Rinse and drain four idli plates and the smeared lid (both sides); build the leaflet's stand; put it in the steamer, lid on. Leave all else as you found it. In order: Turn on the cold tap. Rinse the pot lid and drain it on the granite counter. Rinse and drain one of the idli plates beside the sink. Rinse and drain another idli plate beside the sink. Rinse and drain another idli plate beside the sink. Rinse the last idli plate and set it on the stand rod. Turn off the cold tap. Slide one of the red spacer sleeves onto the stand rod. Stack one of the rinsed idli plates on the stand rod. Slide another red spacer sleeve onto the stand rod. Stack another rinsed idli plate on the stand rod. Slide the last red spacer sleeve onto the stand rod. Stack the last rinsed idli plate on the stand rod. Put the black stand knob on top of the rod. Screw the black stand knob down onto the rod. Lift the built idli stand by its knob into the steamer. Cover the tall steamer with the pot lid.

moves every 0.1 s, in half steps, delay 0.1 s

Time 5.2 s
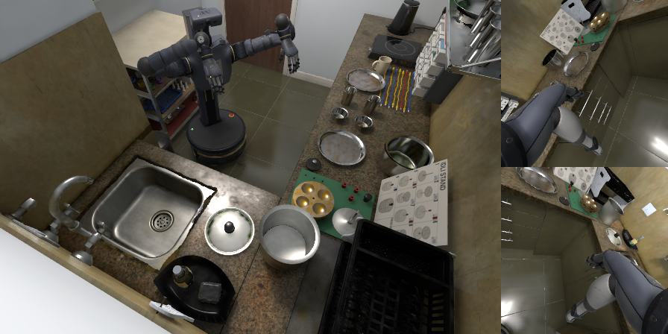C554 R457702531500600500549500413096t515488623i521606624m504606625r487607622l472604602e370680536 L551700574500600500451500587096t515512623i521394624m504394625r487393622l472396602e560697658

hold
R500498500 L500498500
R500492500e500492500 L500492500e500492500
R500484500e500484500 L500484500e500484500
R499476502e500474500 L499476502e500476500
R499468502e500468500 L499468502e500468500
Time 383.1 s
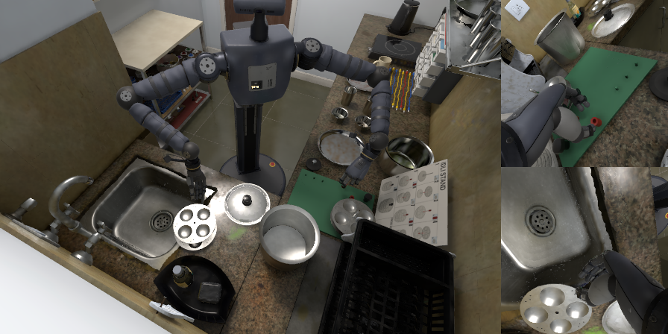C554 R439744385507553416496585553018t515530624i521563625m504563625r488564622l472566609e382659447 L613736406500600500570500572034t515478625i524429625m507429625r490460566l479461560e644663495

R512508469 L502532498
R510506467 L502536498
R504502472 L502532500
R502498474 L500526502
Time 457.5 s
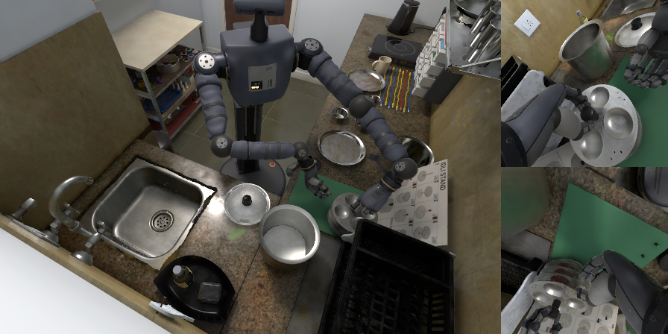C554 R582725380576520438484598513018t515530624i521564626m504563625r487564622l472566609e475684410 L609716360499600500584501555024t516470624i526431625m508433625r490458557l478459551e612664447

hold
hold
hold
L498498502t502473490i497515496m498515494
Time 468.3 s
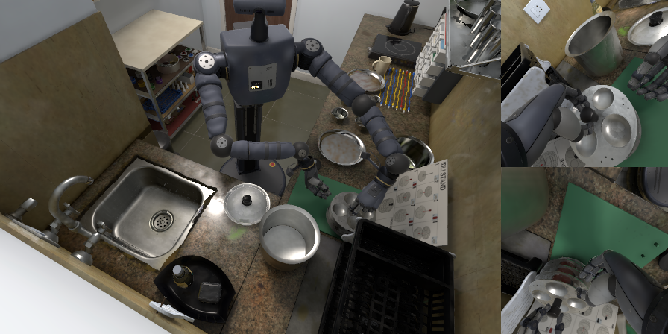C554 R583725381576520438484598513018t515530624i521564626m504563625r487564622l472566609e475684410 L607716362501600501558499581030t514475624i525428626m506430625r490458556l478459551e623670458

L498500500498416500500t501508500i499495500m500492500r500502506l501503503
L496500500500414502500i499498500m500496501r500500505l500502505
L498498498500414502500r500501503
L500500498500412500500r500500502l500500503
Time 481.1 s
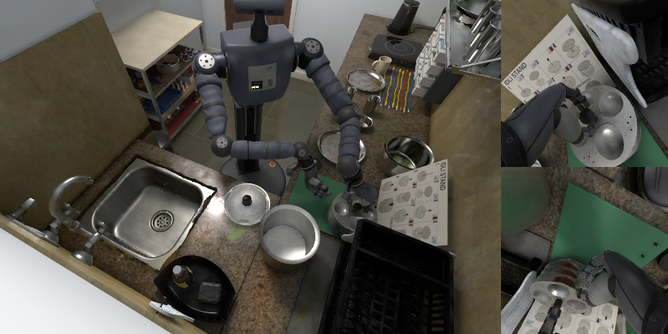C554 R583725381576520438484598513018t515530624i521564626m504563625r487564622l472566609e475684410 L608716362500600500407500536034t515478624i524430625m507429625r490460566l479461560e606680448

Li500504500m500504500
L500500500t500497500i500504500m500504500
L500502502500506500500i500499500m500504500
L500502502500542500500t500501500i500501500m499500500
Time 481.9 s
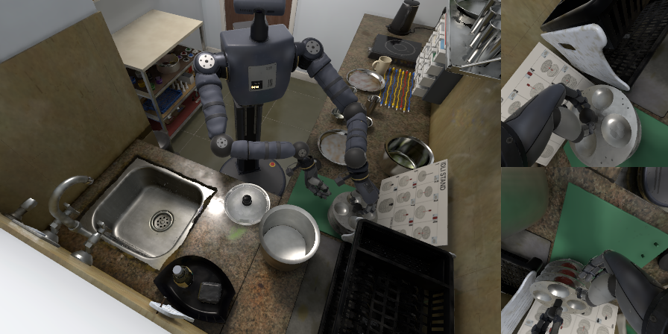C554 R583725381576520438484598513018t515530624i521564626m504563625r487564622l472566609e475684410 L608716362500600500450500586025t516474624i524433625m506434624r490460564l479461557e619681460

L502500502500604502500t503458480i497524491m499521491r500500497
L502500500500600502500l501499498e525478516
L504500500500594502500r500500497l500500498
L504500500500590502500l500500498
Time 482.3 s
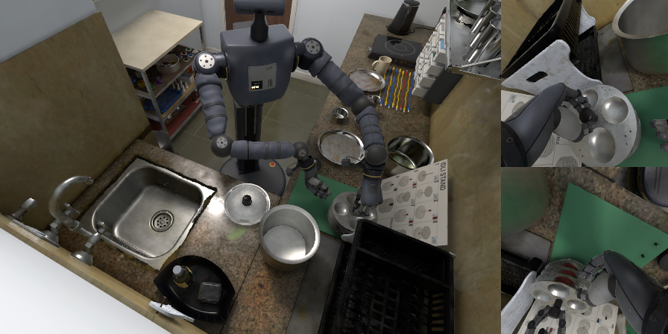C554 R583725380576520438484598513018t515530624i521564626m504563625r487564622l472566609e475684410 L608716362500600501520499598023t516473624i525433625m503435624r491460561l479460555e624677463

L504500500500590502500
L504500500498582500500r499499497l500499498
L504500500500568500500
L504500500500556500500
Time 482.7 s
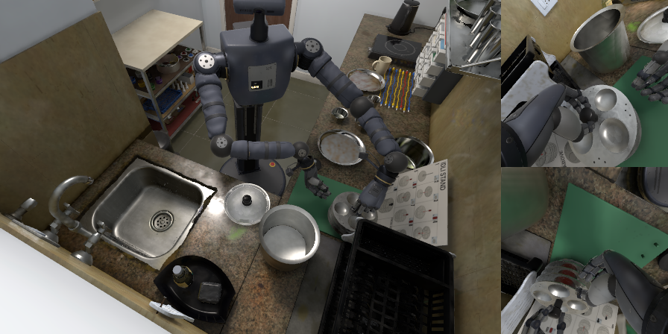C554 R582725380576520438484598513018t515530624i521564626m504563625r487564622l472566609e475684410 L609716362500600500571500570023t516473624i525433625m503436625r490459557l479460552e618672454

L502500500500550500500
L502500500502542500500t502459480i495525490r500499499l500499499
L500500500502526500500
hold
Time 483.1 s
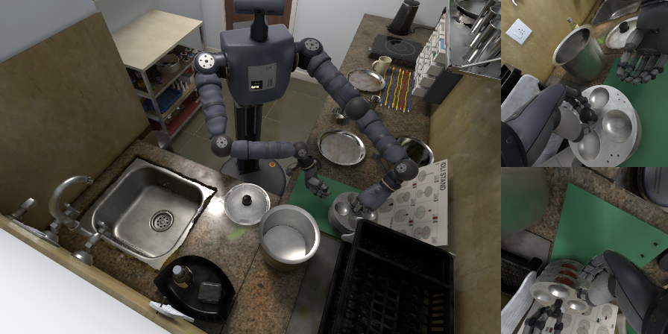C554 R582725381576520438484598513018t515530624i521564626m504563625r487564622l472566609e475684410 L609716362500600500588500547023t516473624i522433625m503436625r490458556l478459551e609665444

hold
L498498500t500463484i499523492m502519491r500499499
L494496500502496500500t500482495i500511497m502508497r500499500
L494496498500476500500t500501500i499500500m500499500r500501500
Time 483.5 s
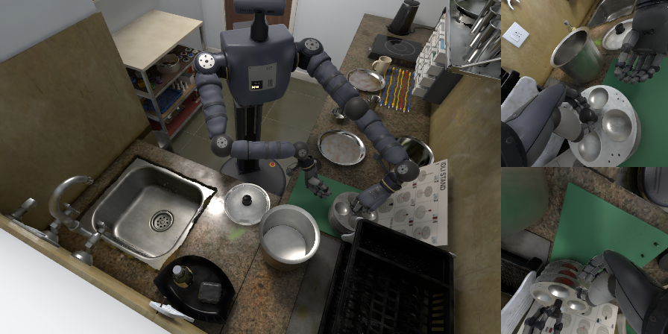C554 R583725380576520438484598513018t515530624i521564626m504563625r487564622l472566609e475684410 L609716362500600500588500547024t516474624i524434625m503436625r490458556l478459551e609665445

L496498500500456500500t501501500i499497500m500498500r500501500
L500498504500446500500t501502499i499496500m499497500
L500498502500440502500t501502500i499496500m499497500e548528557
L498500500500426500500t500508500i500491500m501492500r500500503l500501502
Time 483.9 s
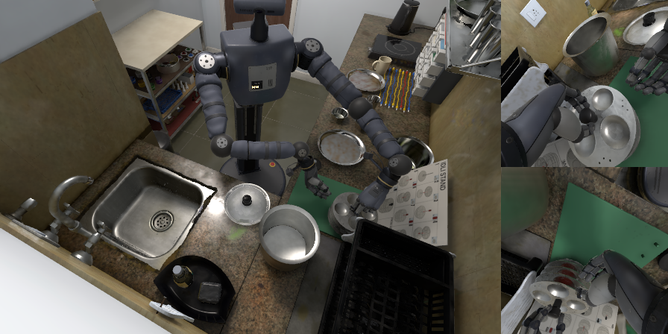C554 R583725381576520438484598513018t515530624i521564626m504563625r487564622l472566609e475684410 L608716362500600500565500576031t516476624i522429625m502432625r490459556l478459551e619673456

L496502500500414500500t499507500i501494500m502492500r500501503l500502505e524542548
L496500500498406502500t499504500i501497500m503494500r500501507l500501504e492566533
L498498500498400502500m503498500e475564516
L500498500500396500500r500501504l501500502
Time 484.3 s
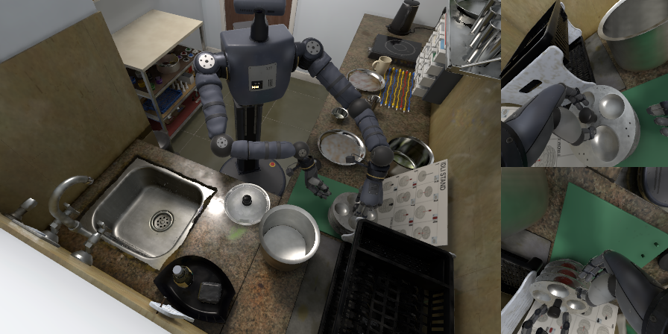C554 R583725381576520438484598513018t515530624i521564626m504563625r487564622l472566609e475684410 L608716362500600500504500600043t515482624i523424626m505424625r490460562l478460555e620684463

L500498500500394500500i501500500r500500502
L498500498500394500500r500500502l500500502
L498502498502392500500l500500502
L498500498502392500500r500500502
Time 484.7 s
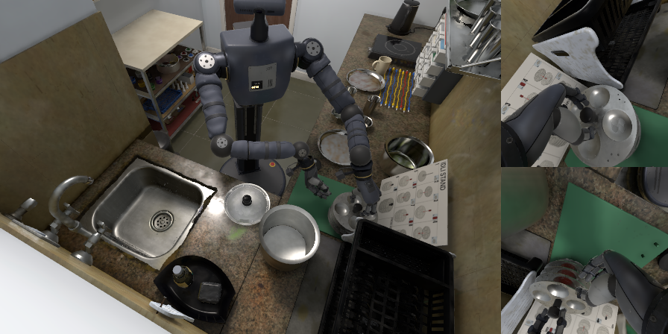C554 R583725381576520438484598513018t515530624i521564626m504563625r487564622l472566609e475684410 L608716362499600499433500574043t515482624i524424626m506424625r490460565l478460558e611687457

L498498500502396498500
L496500502502428498500l500500501
L496500502502468500500
hold
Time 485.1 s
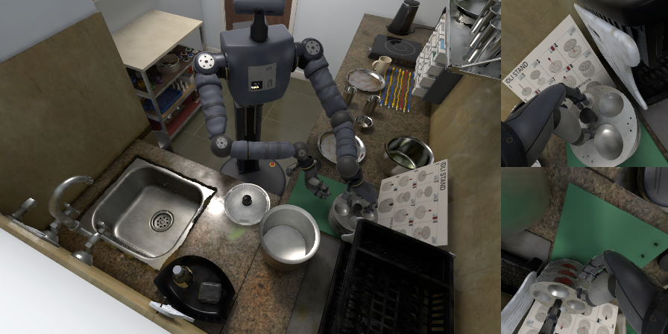C554 R582725380576520438484598513018t515530624i521564626m504563625r487564622l472566609e475684410 L608716362500600499405500531043t515482624i524424626m506424625r490460566l478460559e600685448

L502498502502500500500
Lt500498500i500503500m500502500
Lt500495500i500506500m500505500
L500502500
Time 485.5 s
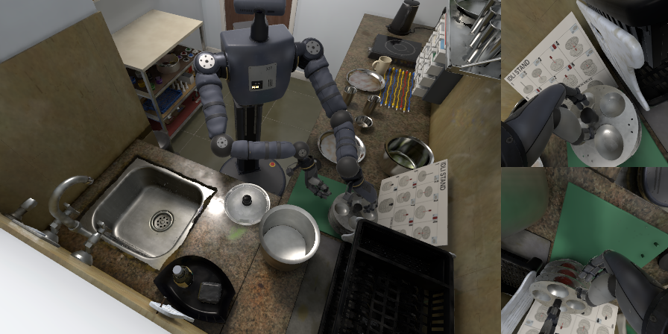C554 R583725380576520438484598513018t515530624i521564626m504563625r487564622l472566609e475684410 L608716362500600500405500531039t515481624i524427626m506426625r490460566l478460559e600685448

L502500500t500496500i500506500m500505500
Lt500497500i500506500m500505500
Lt500497500i500506500
Lt500497500i500503500m500505500
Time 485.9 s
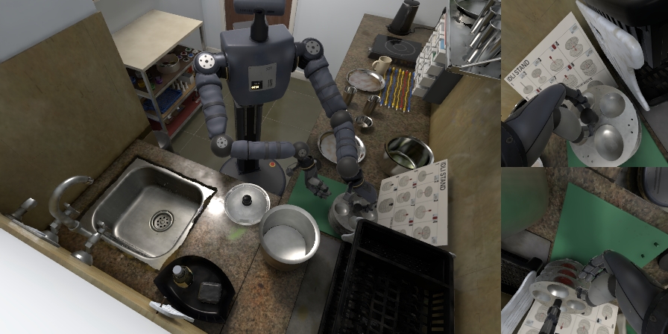C554 R583725381576520438484598513018t515530624i521564626m504563625r487564622l472566609e475684410 L609716362500600500405500531029t515477624i524433626m506432625r490460566l478460559e600685448

L498502500t500501500i499500499m500505500
L498504500500502500500t499500500i499503499m501500500
L500504500500534500500t501486497i499510498m500505498r500500499
L500502502500576500500t503469490i498518495m499513494r500500497l501500498
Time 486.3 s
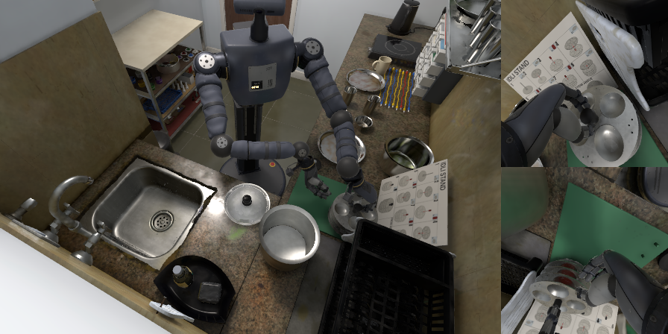C554 R583725380576520438484598513018t515530624i521564626m504563625r487564622l472566609e475684410 L609716362500600500408500539027t515476624i524434625m506434625r490460566l478460559e602686449

L500502502500602500500t505456480i497524491m499521490e575514563
L500502504500606500500i496524490r500500497l501499497
L500502504502606502500t505457480i495526490m499521491r500500497
L500502502502606502500m498521490r500500497l500500498
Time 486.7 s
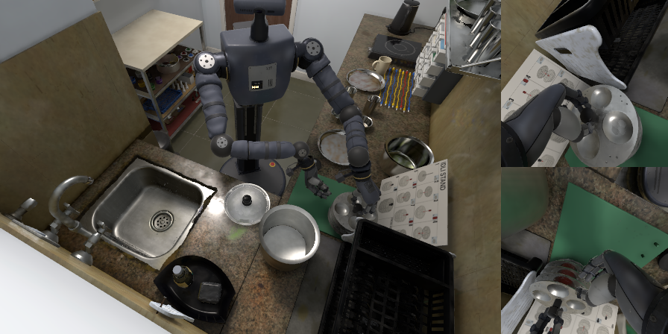C554 R583725380576520438484598513018t515530624i521564626m504563625r487564622l472566609e475684410 L609716362500600500460500592024t516474624i523434626m506435625r490460562l479460556e616687461

L502502502500604500500r500500497l500500498
L504502504498600500500e524472504
L506502502500596502500t501458480i501529489m502518491r500500497l500499498
L506502502500596502500
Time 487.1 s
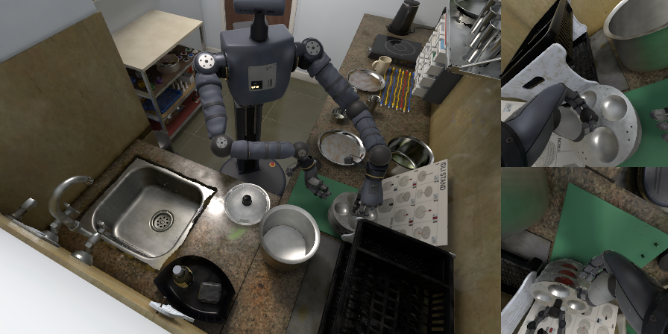C554 R582725380576520438484598513018t515530624i521564626m504563625r487564622l472566609e475684410 L609716362500600500532500595023t520473624i518432626m503437624r490460559l479459554e620681462

L504502500500588500500t497459480i502530488r500499498l500499498
L504502500500570500500
L504502500500556500500t496459480r500499499l500499498
L504502500500550500500
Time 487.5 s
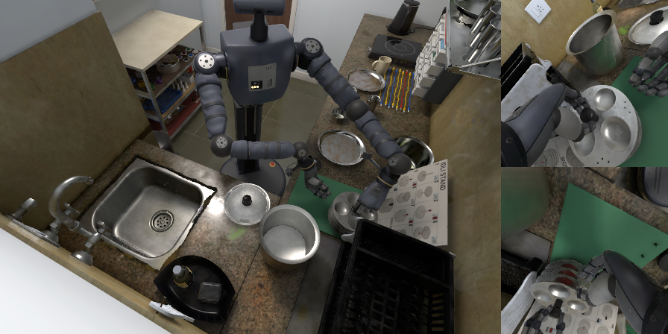C554 R582725381576520438484598513018t515530624i521564626m504563625r487564622l472566609e475684410 L609716362500600500576500565023t517473624i524433626m503437624r491459557l478458552e614673451

L504502500500544498500t499459480i496527489m502519491r499499499
L502502500502528500500
hold
Li500527489r500498499
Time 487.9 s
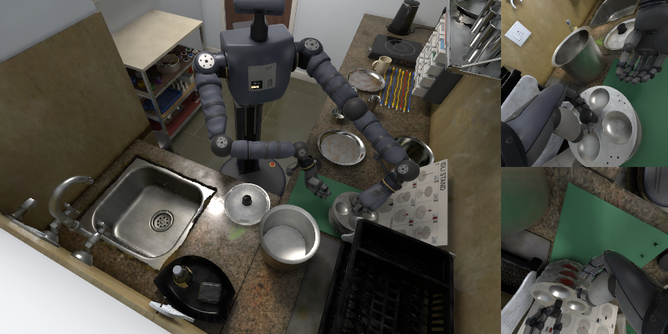C554 R582725381576520438484598513018t515530624i521564626m504563625r487564622l472566609e475684410 L609716362499600500588501547024t513474624i519434626m505436625r490458557l478458551e607665443

L502500500500500498500
hold
hold
R519500491i500498499r500498500l500498500 L498500500t501469488i500520493m500514494
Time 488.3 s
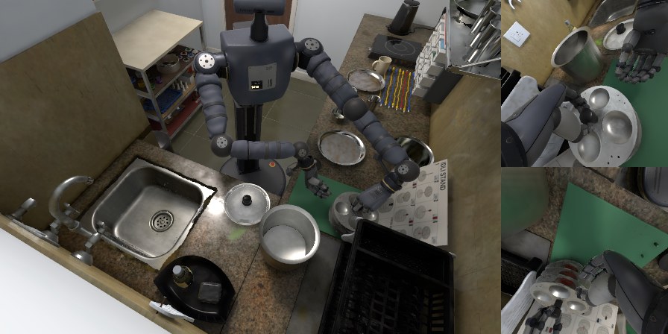C554 R583725381576520438484598513018t515530624i521564626m504563625r487564622l472566609e475684410 L609716362500600500588500547024t513474624i521434626m506436625r490457556l478458551e607665444

R537500483t501506499i500495499m500499500 L496498500500496500500t500490498i500506499m500504499
R535500485t500502500i500498500m500498500 L496498498500478500500t501501500i499498500m500499500
R519500491t501508498i500496499 L498498500500458500500t501501500i499496500m500497500
R511498491t500498500i500501500m500501500 L498498502500448500500t501502500i499495500m500496500
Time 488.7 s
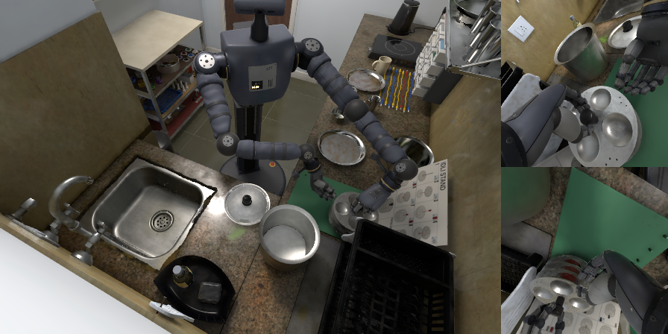C554 R589725378576521438484598513012t515534624i521560625m504562625r487562622l472564609e481682411 L609716362500600500580500560029t512477624i521433626m506434625r490457556l478458551e612672449

R511498489m500500501 L498500502500438500500t501503500i499496500m500496500r500500501e542542555
R515500487t499496501 L498500500500422500500t502508500i500492500m500491500r500501502l500501501
R515500487m500499500 L498500500500410502500t502506500i502494500r500502506l501502505
L498500500500404502500t502503500m501495500r500501504l501503505
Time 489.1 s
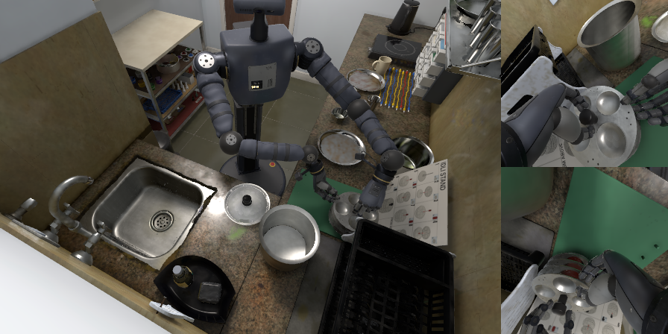C554 R592725375576521438484598513014t515532624i521561625m504560625r487562622l472564609e484681412 L609716362501600500537499593043t514483624i521425626m506425625r490458558l478459552e620680461

L498500500500404500500t501499500r500502506l501502505
L498500498500404500500r500501505l500500503
L498498496498402500500r500502503l500500503
Rm500502500 L500500498500402500500i501500499r500500502
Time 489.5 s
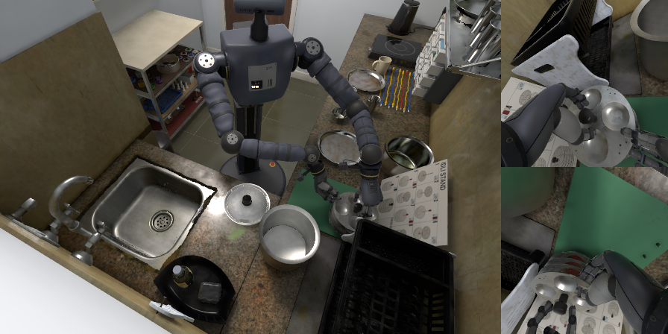C554 R592725375576520438484598513014t515532624i521561625m504560625r487562622l472564609e485681412 L608716362500600500468500595043t515483624i523424626m507424625r490460565l479460558e619684462

Rm500502501 L500500500500404500500r500500501
Rm500503501 L500500500500404500500i501500500l500500501
L498500498502402500500
L498500498502402500500e427474433
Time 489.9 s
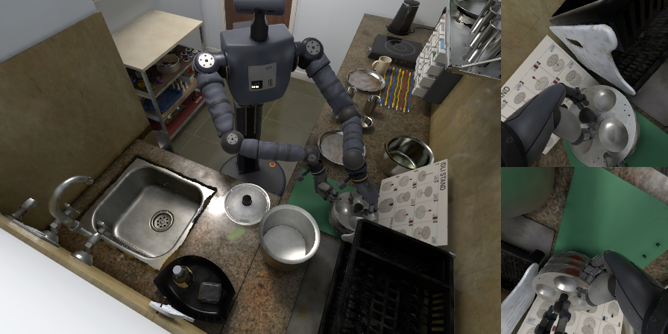C554 R592725375576520438484598513014t515532624i521561625m504561625r487562622l472564609e485681412 L609716362500600499414500551043t515482624i524424625m507424625r490460566l478461559e607685452

Rm500503501 L498500500502420500500
L500500502502458500500
R502500500 L500500502502488500500
hold
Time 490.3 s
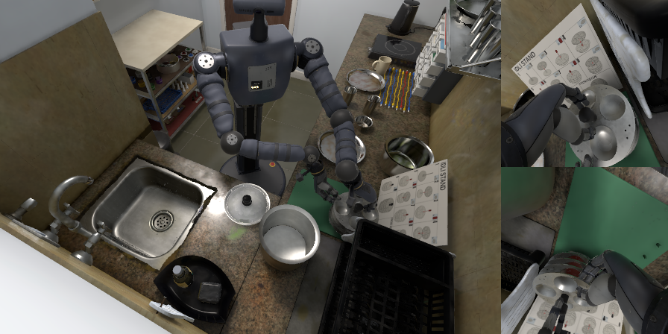C554 R592725375576520438484598513014t515532624i521561625m504561625r487562622l472564609e485681412 L608716362500600500401500517043t515482624i524424626m507424625r490460566l478461559e599681445

hold
Rm500503501
Rr500499500
Rt500504500i500496500m500497500r500495500l500496500
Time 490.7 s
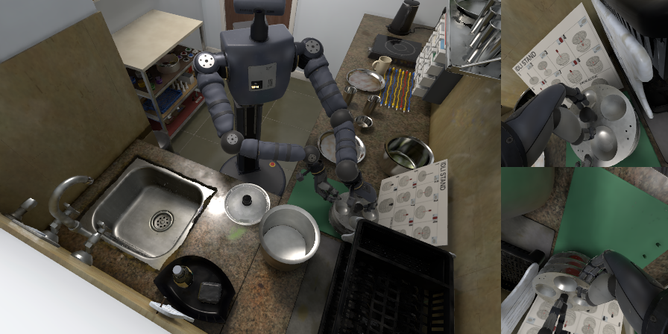C554 R592725375576520438484598513014t515532624i521561625m504561625r487561622l472564609e485681412 L608716362500600500401500517043t515482624i524424626m507424625r490460566l478461559e599681445

Rm500496500
Rt500504500r500495500l500496500
Rt500504500i500496500m500496500r500495500l500496500
Rt500504500i500496500m500496500r500495500l500496500
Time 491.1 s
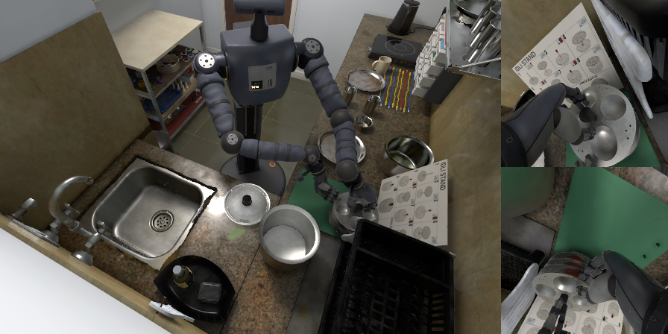C554 R592725375576521438484598513005t515536624i521557625m504557625r487556622l472559609e485681412 L608716362500600500402500517043t515482624i524424626m507424625r490460566l478461559e599681445

Rt500504500i500496500r500495500l500496500
Rt500504500i500496500m500496500r500499500l501495500
Rt501509497i500496498m500499499r501498499l500495500
Rt503525488i499488494m500495497r501495498
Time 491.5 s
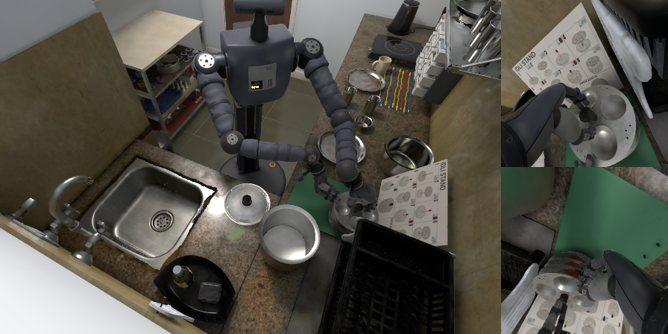C554 R592725375576520438484598513000t515539625i521553625m504553625r487553622l472554609e485681412 L608716362500600500402500517043t515482624i524424626m507424625r490460566l478461559e599681445

Rt506538477i499481489m501491494r501493497l500498500
Rt506540475i499478488m501489494
Rt506538476r502492496
Rt506537477
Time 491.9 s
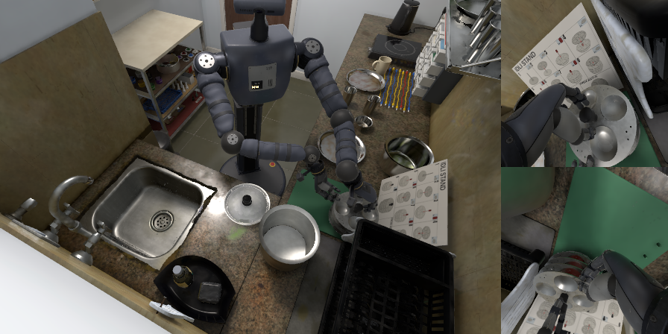C554 R592725375576520438484598513000t515542623i520553624m505553624r487553622l472552609e485681412 L608716362500600500402500517043t515482624i524424626m507424625r490460566l478461559e599681445

hold
hold
hold
hold
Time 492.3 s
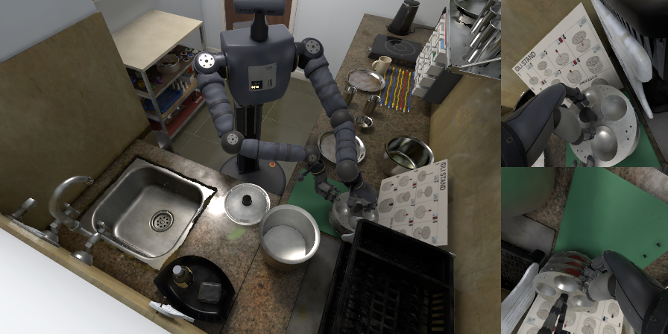C554 R592725375576520438484598513000t515542623i520553624m505553624r488553622l472552609e485681412 L608716362500600500402500517043t515482624i524424626m507424625r490460566l478461559e599681445

hold
hold
hold
L502500500t500497500i500504500m500503500
